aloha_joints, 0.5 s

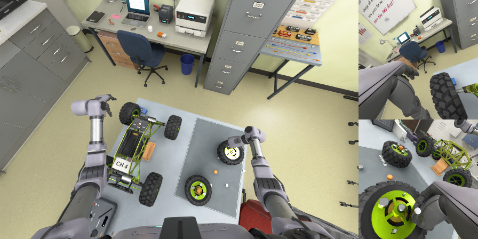R joints 7 25 64 59 -88 -115, 337 -388 860, 0 -2 -100, -16 99 -2, 10, tips 16 33 124, 21 59 125, 5 58 125, -12 43 55, -28 40 51. L joints 22 22 82 23 -67 -3, 593 424 1073, 0 0 -100, -100 0 0, 96, tips 15 12 123, 26 -105 124, 5 -106 125, -16 -106 122, -40 -102 103. Torso joints 686. Base. Camera 216 -2 1773, 36 -1 -93, -4 -100 0
[0.376, 0.379, 1.434, 0.398, -1.174, -0.054, 1.00, 0.015, 0.012, 0.123, 0.026, -0.105, 0.124, 0.005, -0.106, 0.125, -0.016, -0.106, 0.122, -0.040, -0.102, 0.103, 0.121, 0.436, 1.124, 1.036, -1.544, -2.014, 0.11, 0.016, 0.033, 0.124, 0.021, 0.059, 0.125, 0.005, 0.058, 0.125, -0.012, 0.043, 0.055, -0.028, 0.040, 0.051, 0.686, 0.000, 0.000, 0.000]

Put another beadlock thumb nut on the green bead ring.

[0.375, 0.378, 1.435, 0.396, -1.174, -0.054, 1.00, 0.015, 0.012, 0.123, 0.026, -0.105, 0.124, 0.005, -0.106, 0.125, -0.016, -0.106, 0.122, -0.040, -0.102, 0.103, -0.279, 0.479, 1.524, 0.995, -0.771, -0.893, 0.00, 0.018, 0.048, 0.119, 0.021, 0.052, 0.122, 0.005, 0.050, 0.121, -0.012, 0.043, 0.055, -0.028, 0.040, 0.051, 0.686, 0.000, 0.000, 0.000]
